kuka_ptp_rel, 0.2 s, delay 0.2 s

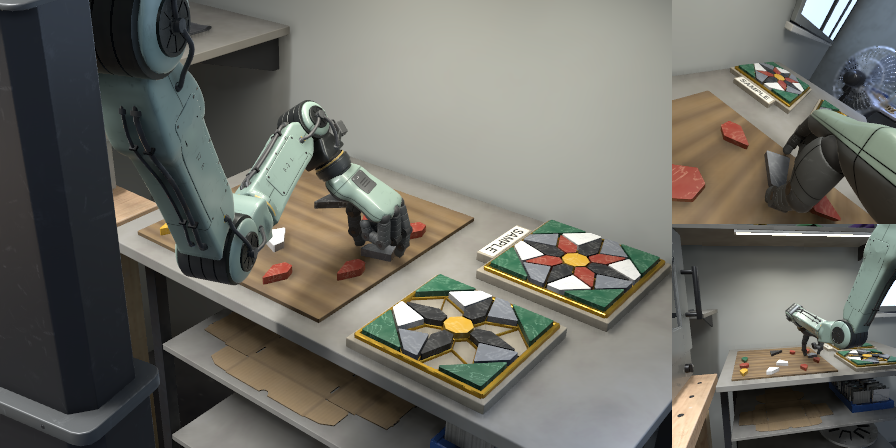R joints -9 20 85 -39 -101 94, 645 -46 36, 17 0 -98, -3 -100 0, 39, tips 19 16 149, 19 95 150, 7 52 89, -13 49 79. Torso joints 735. Base. Camera -633 -633 821, 78 41 -47, 47 -88 1

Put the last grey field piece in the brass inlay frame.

PTP_REL {A1 -0.01, A2 0.01, A3 -0.12, A4 0.01, A5 0.08, A6 0.07}
GRIP(17.3)
SET_thumb({thumb_x 0.0, thumb_y 1.7, thumb_z 0.0})
SET_index({index_x 0.2, index_y -3.6, index_z 0.1})
